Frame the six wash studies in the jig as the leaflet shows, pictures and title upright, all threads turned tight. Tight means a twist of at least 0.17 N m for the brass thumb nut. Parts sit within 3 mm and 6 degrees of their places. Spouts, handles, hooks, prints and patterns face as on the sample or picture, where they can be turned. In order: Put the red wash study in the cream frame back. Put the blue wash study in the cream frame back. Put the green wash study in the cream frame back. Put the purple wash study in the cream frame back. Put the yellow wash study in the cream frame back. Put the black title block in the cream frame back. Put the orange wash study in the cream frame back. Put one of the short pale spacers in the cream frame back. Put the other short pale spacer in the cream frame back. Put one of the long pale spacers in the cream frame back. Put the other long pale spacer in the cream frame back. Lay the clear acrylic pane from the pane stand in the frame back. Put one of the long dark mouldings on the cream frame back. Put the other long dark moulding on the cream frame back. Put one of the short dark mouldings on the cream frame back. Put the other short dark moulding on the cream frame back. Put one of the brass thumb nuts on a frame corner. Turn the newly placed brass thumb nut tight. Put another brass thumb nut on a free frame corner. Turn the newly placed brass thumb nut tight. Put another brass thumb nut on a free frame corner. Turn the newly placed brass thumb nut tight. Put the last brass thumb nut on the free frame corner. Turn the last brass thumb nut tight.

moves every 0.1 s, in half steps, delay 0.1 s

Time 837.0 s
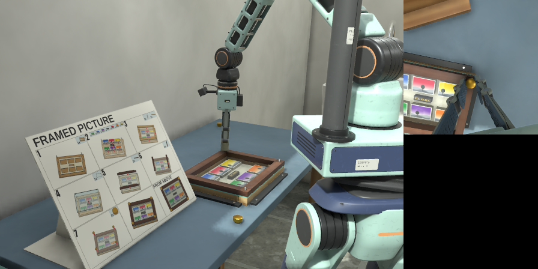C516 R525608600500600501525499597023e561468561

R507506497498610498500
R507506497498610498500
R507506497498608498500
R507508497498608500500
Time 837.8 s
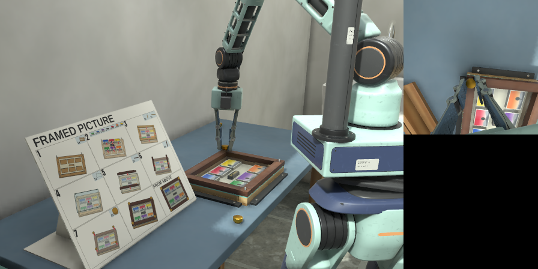C516 R525608600500600501594500466023e548470550

R507508497500610498500
R507510497500610498500
R507510497500610498500
R506510499498610498500
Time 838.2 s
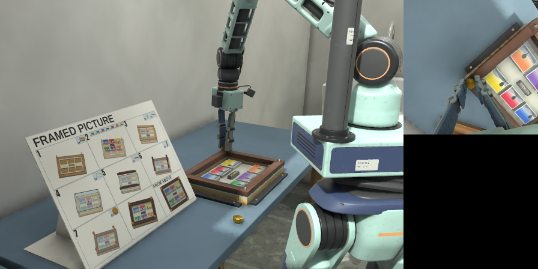C516 R525608600500600501537501407023e541473543

R506510499498610498500
R506510499500610498500
R508510499500610498500
R508510501500604498500
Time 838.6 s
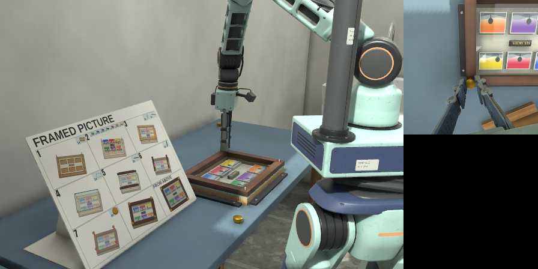C516 R524608600500600501456501410023e535477537

R508510501498564498500
R508510501498522498500
hold
hold
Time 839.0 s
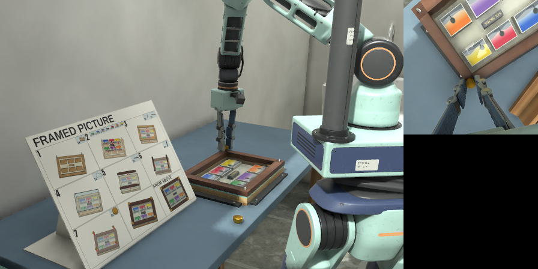C516 R524608600500600501425500434023e533479535

R500500502500500500500
hold
hold
hold
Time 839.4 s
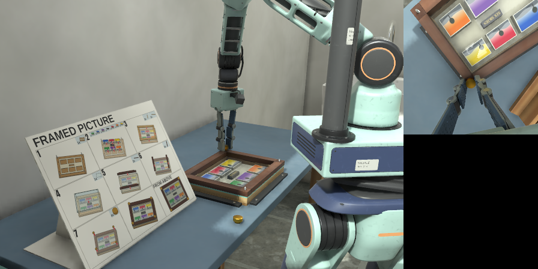C516 R524608600500600501424500435023e533479535

R500500500500500500500
hold
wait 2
R500500500500498500510
R500500500500500500509
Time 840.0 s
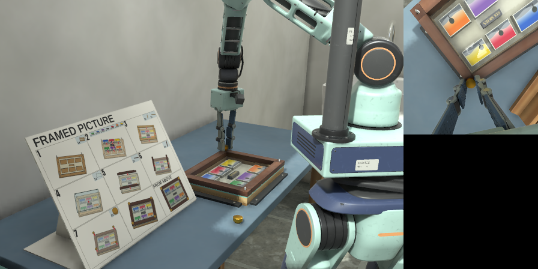C516 R524607600500600501424501435024e533479535

R500500500500500500500
hold
R500502498500486498500
R504506499498442498500
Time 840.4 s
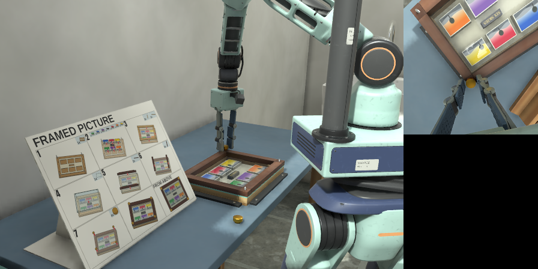C516 R524608600500600501427501432032e533479535

R506508501498402498500
R506506503500384500500
R504506499498380500500
R505506497498382500500
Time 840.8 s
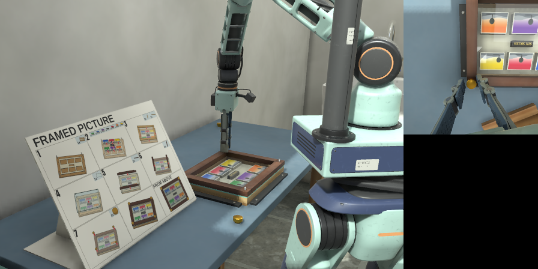C516 R525608600501600501499501400032e539475542

R502504498500380500500
R504504499500378498500
R502504500500380500500
R500504502500382500500
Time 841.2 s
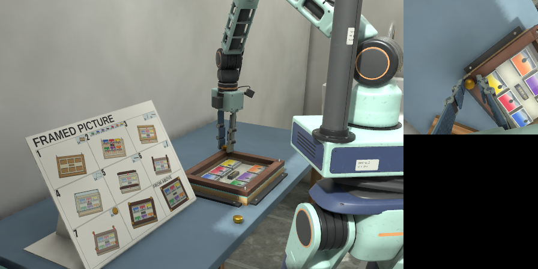C516 R525608600501600501578500437032e546471548

R502504500500382500500
R500502502500380500500e528494526
R502502502498380500500
R500502500498382500500
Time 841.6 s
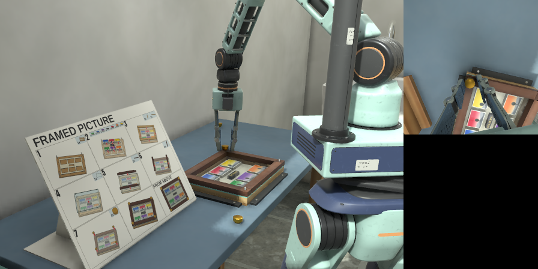C516 R525609600501600501598499521032e553469554

R500502498500380500500
R500502498500380500500
R500502498500382500500
R500500498498384500500
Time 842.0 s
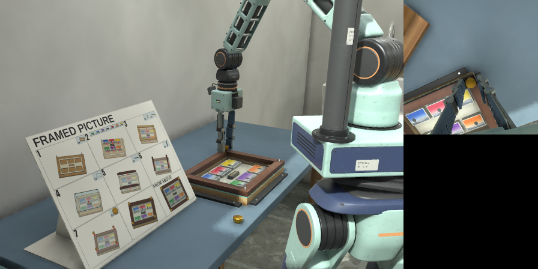C516 R525609600501600501544498590032e560469561

R500500498498380500500
R500500502500382502500
R500500500500384502500
R500498500500382500500
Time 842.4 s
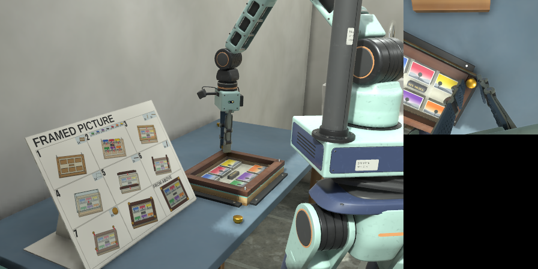C516 R525609600501600501458500591032e568470568

R498498500500380500500e531508525
R498500500500384502500
R500500500500382502500
R500500500500382500500
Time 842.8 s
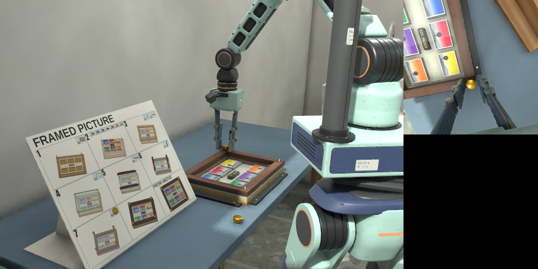C516 R525609600501600501403501523032e576472573

R500498500500382500500
R498500500500380502500
R500500502500394502480
R500500500500436500500
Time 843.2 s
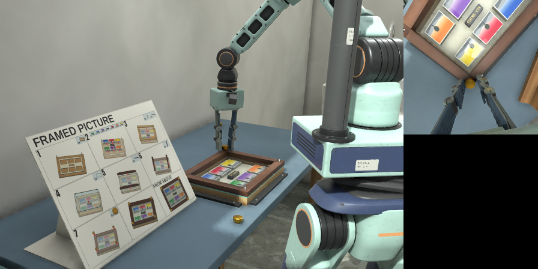C516 R525609600501600501419501441032e583477579

hold
hold
hold
hold
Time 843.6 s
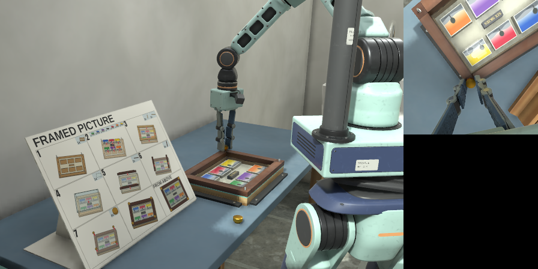C516 R525609600501600501425501434023e584477580

hold
hold
R500500498500544500500
R500502498500588500500
R500502498500604500500
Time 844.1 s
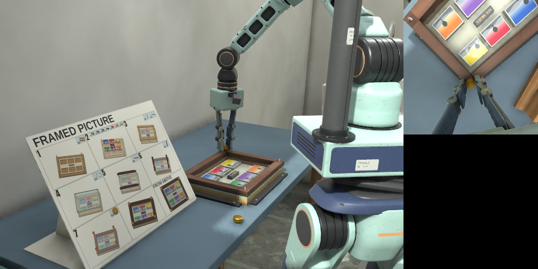C516 R525609600501600501408501461023e581475578

R502502498500606500500
R502502498500606500500e464484472
R502504498498606500500
R502504498498606500500
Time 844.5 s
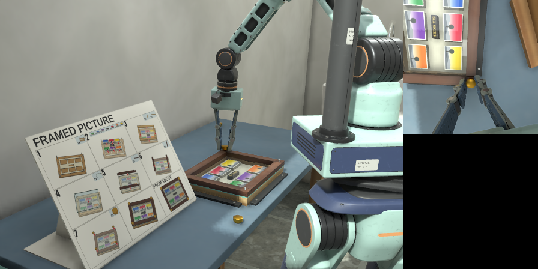C516 R525609600501600501408500539023e574472572

R502504498500606498500
R502504498500606498500
R504504499498606498500
R504506499498608498500
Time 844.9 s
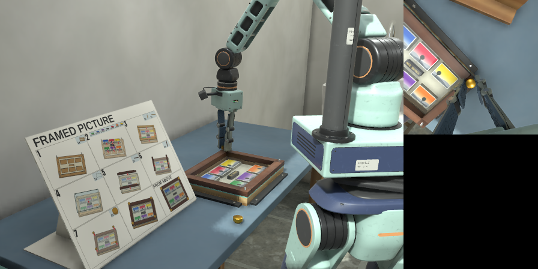C516 R525608600500600501463499593023e568469567

R504506499498606498500
R504506499498604498500
R504506499498606498500
R506506499498608498500
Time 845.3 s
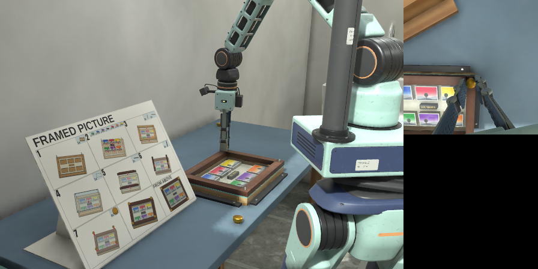C516 R525608600500600501541499591023e561469561

R507508497498606498500
R507508497498606500500
R507508497498602500500
R507508497498584498500
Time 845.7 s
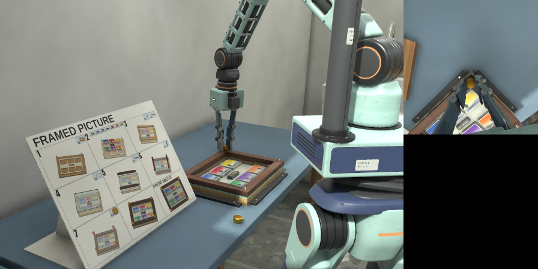C516 R525608600500600501594499534023e555469556

R507508497498562498500
R507508497498552498500
R507508497500550498500e476508484
R507508497500550498500e478508485
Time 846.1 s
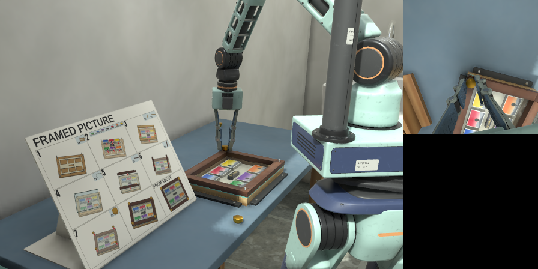C516 R525608600500600501600500492023e551469553

R506508499498550498500e482510487
R506508499498550498500
R506508499500550498500
R506508499500550498500
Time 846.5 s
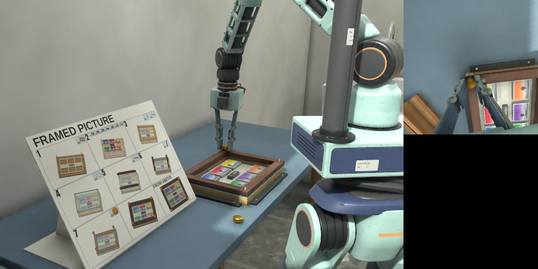C516 R525608600500600501590500456023e548470549

R506508499500550498500
R506510499500550498500
R506510499498552498500
R506510499498552498500
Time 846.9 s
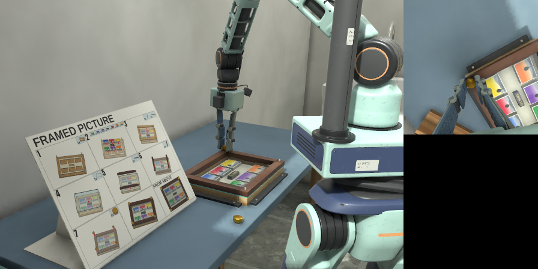C516 R525608600500600501566501425023e545471547

R506510499500552498500
R506510499500550498500
R506510499500550498500
R506510499500550498500
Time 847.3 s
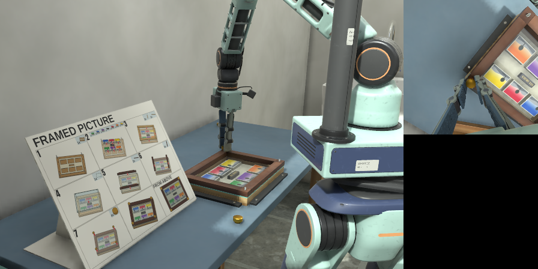C516 R525608600500600501533501406023e542473544

R506510499500550498500
R506510499500550498500
R506510499500550498500
R508510499500552498500
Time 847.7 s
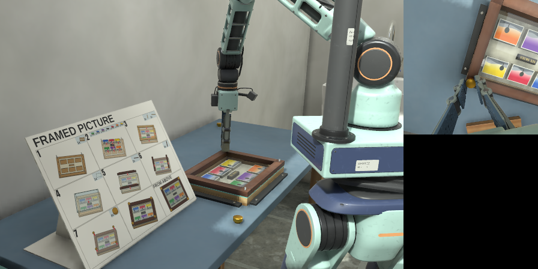C516 R524608600500600501496501400023e539474541

R508510499500552498500
R508510501500550498500
R508510501500550498500
R508510501500550498500
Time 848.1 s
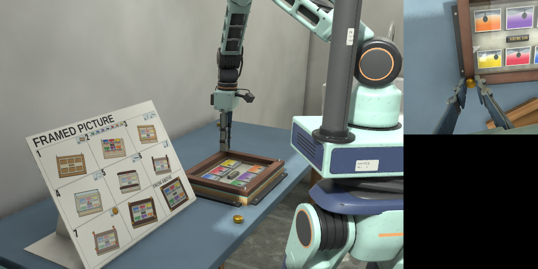C516 R524608600500600501459501409023e536476538

R508510501500550498500
R508510501500550498500
R508510501500546498500
R508510501500530498500
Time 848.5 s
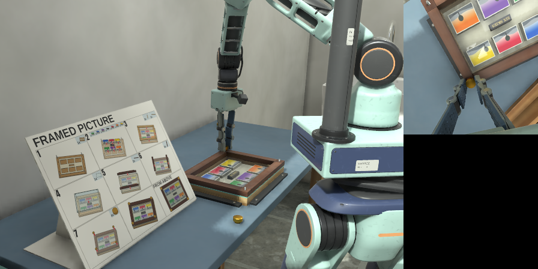C516 R524608600500600501429501430023e534478536

hold
hold
R500500500500500500500
hold
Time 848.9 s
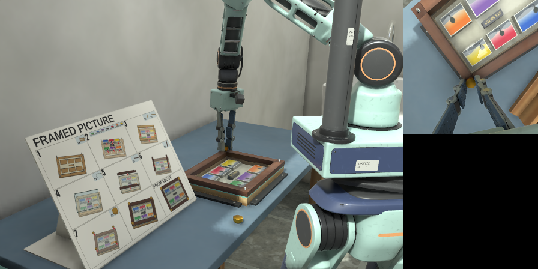C516 R524608600500600501425501434023e533479535

hold
hold
R500500502500500500510
R500500502500500500509
hold
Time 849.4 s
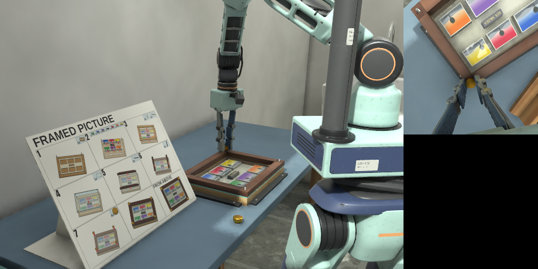C516 R524608600500600501425501434031e533479535

hold
R500502498500496500500
R504504499498460498500
R508508501498414498500
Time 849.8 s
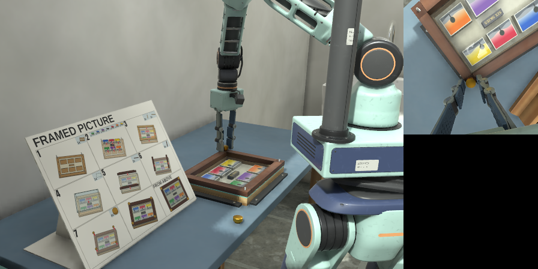C516 R524608600500600501428501430032e534478536

R506508501498390500500
R505508497498384500500
R505506497500384500500
R505506497500380498500
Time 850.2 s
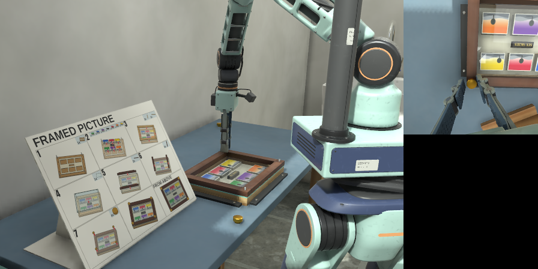C516 R525608600500600501500501400032e541474543

R504506499500382498500
R502506500500382500500
R502506502500384500500
R502504502500384500500
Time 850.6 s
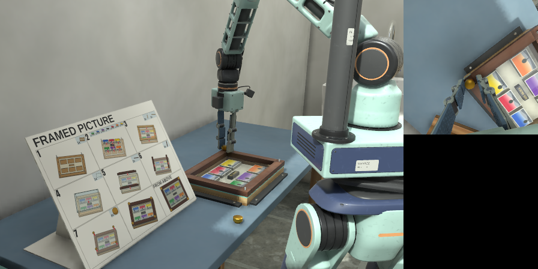C516 R525608600501600501577500437032e548471550

R500504502500384500500
R500504502500386500480
R501504496500422500500
R501504496498470500500
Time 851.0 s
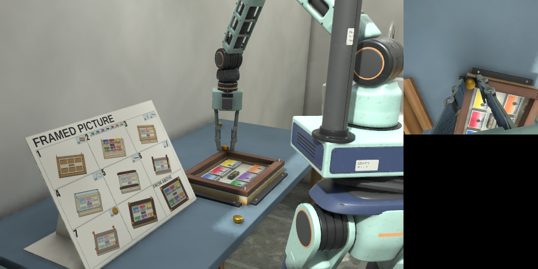C516 R525609600501600501599499514027e554469555

R504504499498494500500
hold
hold
hold
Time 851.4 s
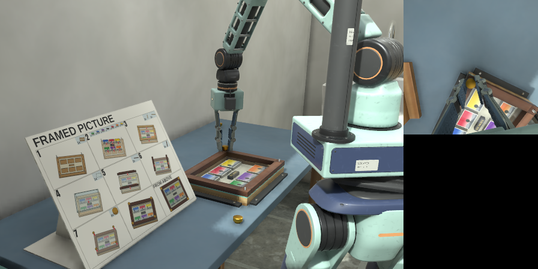C516 R525609600500600501598499521022e555469556

hold
R504504499500522498500
R504504499500542498500
R504504499500552498500e478504483
R504504499500552498500
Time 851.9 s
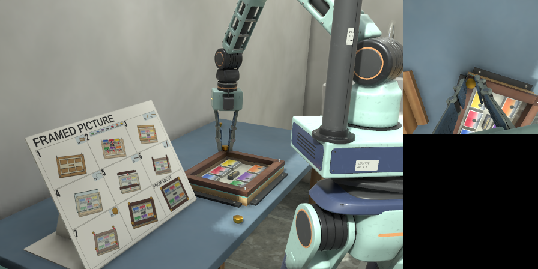C516 R525609600500600501600500498022e552470554

R506504499500554498500
R506504499500552498500
R506504499500552498500
R506504499500552498500
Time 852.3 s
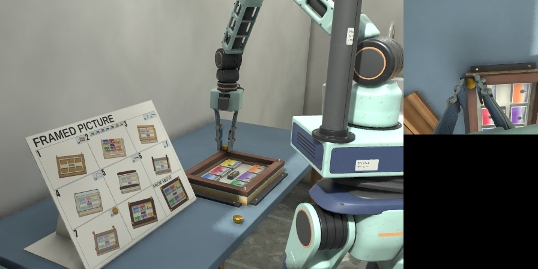C516 R525609600500600501592500462022e549470551

R506504499500554498500
R506504499500554498500
R506504499500552498500
R506504499500550498500
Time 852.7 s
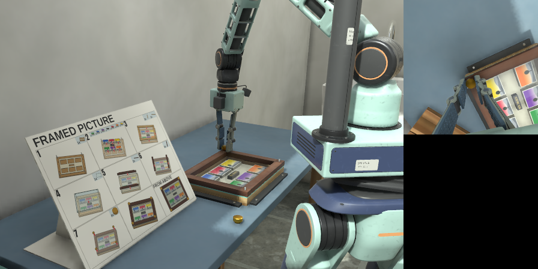C516 R525609600500600501572500430022e546471548

R506504499500538498500
R506504499500528500500
R500500500500496500500
hold
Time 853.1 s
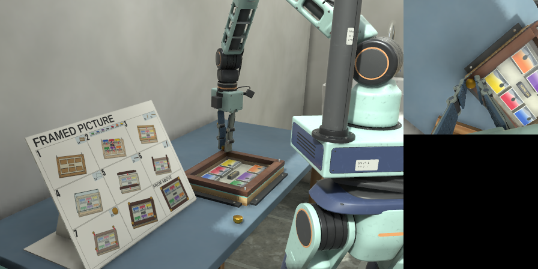C516 R525608600500600501561501421022e545472547

hold
hold
hold
R500500500500530500500
R502500500500554500500
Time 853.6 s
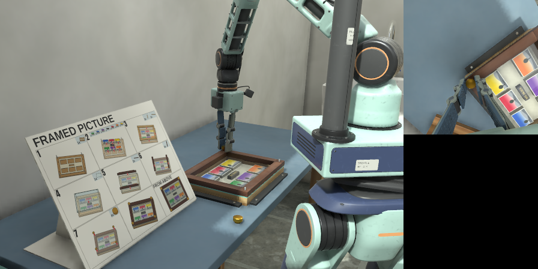C516 R525608600500600501561501420022e545472547

R500500500500540500500
hold
R500500500500504500500
hold
